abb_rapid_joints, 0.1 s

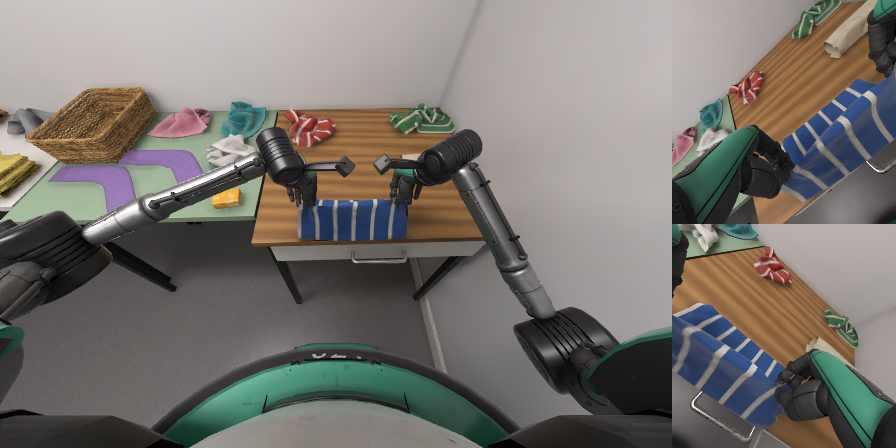R joints 22 25 -22 117 20 -95 26, 466 -158 917, -13 0 -99, 99 7 -13, 0, tips 19 48 121, 24 59 126, 5 51 124, -13 50 122, -27 52 109. L joints 57 37 -67 113 37 -86 62, 459 65 918, -14 1 -99, -99 8 14, 0, tips 12 -47 121, 21 -52 126, 3 -54 125, -13 -47 122, -28 -49 109. Torso joints 303. Base. Head 0 52. Camera 104 0 1347, 57 0 -82, 0 -100 0
T_ROB_R: MoveAbsJ [21.9,24.9,-21.8,116.9,20.3,-94.8,26.4], vmax, fine, tool0;
T_ROB_R: g_MoveTo 0.0;
T_ROB_R: Set_thumb [18.9,47.9,120.6];
T_ROB_R: Set_index [24.0,59.2,125.7];
T_ROB_R: Set_middle [4.6,51.4,123.8];
T_ROB_R: Set_ring [-12.5,49.8,121.9];
T_ROB_R: Set_little [-27.2,52.3,109.2];
T_ROB_L: MoveAbsJ [56.6,37.3,-66.6,113.3,36.9,-86.0,61.8], vmax, fine, tool0;
T_ROB_L: g_MoveTo 0.0;
T_ROB_L: Set_thumb [12.4,-46.6,120.9];
T_ROB_L: Set_index [21.3,-52.2,125.5];
T_ROB_L: Set_middle [3.5,-54.3,125.4];
T_ROB_L: Set_ring [-12.8,-47.3,122.0];
T_ROB_L: Set_little [-27.6,-48.9,109.2];
Set_torso [302.9];
Set_base [0.0,0.0,0.0];
Set_head [0.0,51.5];

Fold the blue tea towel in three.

T_ROB_R: MoveAbsJ [25.3,23.3,-22.7,110.8,21.3,-95.5,25.0], vmax, fine, tool0;
T_ROB_R: Set_thumb [19.2,69.2,108.3];
T_ROB_R: Set_index [20.1,39.1,117.3];
T_ROB_R: Set_middle [4.9,45.1,120.5];
T_ROB_R: Set_little [-27.2,52.2,109.2];
T_ROB_L: MoveAbsJ [57.1,35.2,-66.2,107.4,39.8,-85.0,58.6], vmax, fine, tool0;
T_ROB_L: Set_thumb [20.0,-76.7,102.3];
T_ROB_L: Set_index [18.8,-30.4,114.5];
T_ROB_L: Set_middle [4.8,-41.5,119.0];
T_ROB_L: Set_ring [-12.8,-47.9,122.0];
T_ROB_L: Set_little [-27.3,-49.5,109.1];
Set_base [-0.1,0.0,0.0];
